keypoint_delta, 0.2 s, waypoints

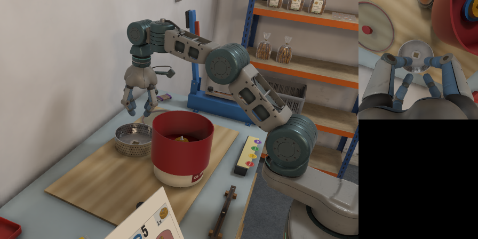R -90 527 991, 0 100 0, -67 0 -74, 45, tips 0 -33 157, 33 0 157, 0 32 157, -32 0 157. Base. Camera 695, 4 49 87, 100 -9 0

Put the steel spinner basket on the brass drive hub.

R490550509489500503508500499t500500500i500500500m500500500r500500500 B500500500
